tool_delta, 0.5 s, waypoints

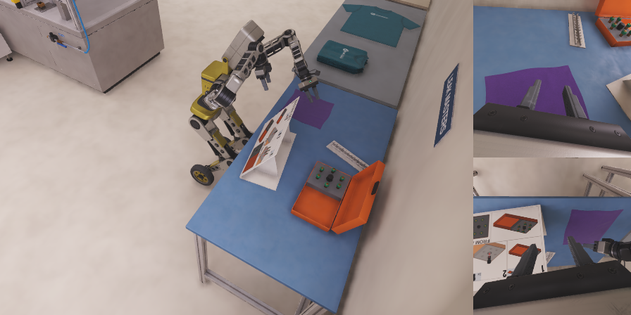R 217 961 1275, 39 91 -11, 26 0 97, 60. L 526 1116 1359, 45 66 -61, -81 0 -59, 44. Base. Camera 1218, 4 78 62, 100 -6 0

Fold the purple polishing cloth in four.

R460529585523512561485 L486463482472475530500
